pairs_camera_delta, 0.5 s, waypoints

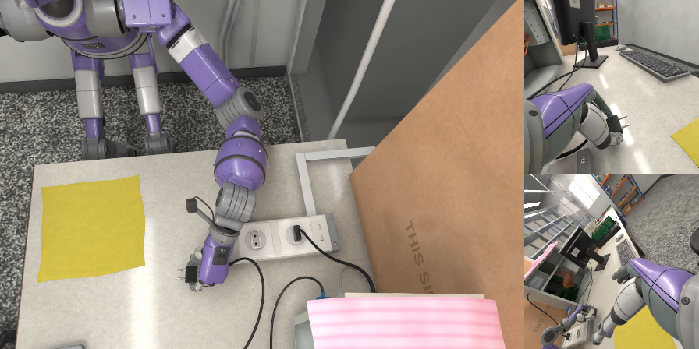R -510 39 694, 95 14 29, -10 98 -16, 96, tips 15 -12 123, 21 106 124, 4 106 125, -13 107 122. L -157 226 888, -53 40 75, -11 -91 41, 18, tips 16 -23 124, 14 -69 125, 6 -45 63, -10 -43 56. Camera 958, 8 -41 -91

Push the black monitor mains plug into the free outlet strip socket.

R: position x=+0 y=+0 z=+0 | L: position x=+34 y=-29 z=-18 rotation rx=+0.9 ry=+19.0 rz=-10.0 grip=-15 thumb thumb_x=+1 thumb_y=-14 thumb_z=-3 index index_x=+3 index_y=+16 index_z=-4 middle middle_x=+0 middle_y=+0 middle_z=+1 ring ring_x=+0 ring_y=+0 ring_z=-1
